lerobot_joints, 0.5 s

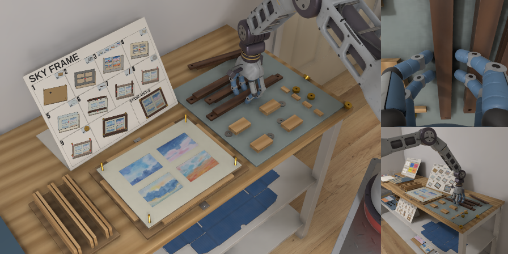R joints 37 70 72 1 38 -17, 726 -404 824, 1 0 -100, 94 -35 1, 33, tips 18 -25 146, 18 24 146, -18 24 146, -18 -24 146. Torso joints 560. Base. Camera 273 749 1919, 35 -60 -72, -86 -50 0
{"j1.pos": 36.9, "j2.pos": 70.2, "j3.pos": 71.9, "j4.pos": 0.6, "j5.pos": 37.6, "j6.pos": -17.0, "grip.pos": 26, "thumb_x.pos": 18.5, "thumb_y.pos": -24.5, "thumb_z.pos": 146.3, "index_x.pos": 18.4, "index_y.pos": 24.2, "index_z.pos": 146.2, "middle_x.pos": -18.4, "middle_y.pos": 24.3, "middle_z.pos": 146.3, "ring_x.pos": -18.4, "ring_y.pos": -23.9, "ring_z.pos": 146.2, "t1.pos": 559.9, "forward.pos": 0.0, "left.pos": 0.0, "turn_left.pos": 0.0}

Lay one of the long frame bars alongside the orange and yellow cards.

{"j1.pos": 36.9, "j2.pos": 70.2, "j3.pos": 71.9, "j4.pos": 0.6, "j5.pos": 37.6, "j6.pos": -17.0, "grip.pos": 17, "thumb_x.pos": 18.5, "thumb_y.pos": -18.9, "thumb_z.pos": 146.4, "index_x.pos": 18.4, "index_y.pos": 20.0, "index_z.pos": 146.4, "middle_x.pos": -18.4, "middle_y.pos": 16.8, "middle_z.pos": 146.3, "ring_x.pos": -18.4, "ring_y.pos": -19.3, "ring_z.pos": 146.3, "t1.pos": 559.9, "forward.pos": 0.0, "left.pos": 0.1, "turn_left.pos": 0.0}
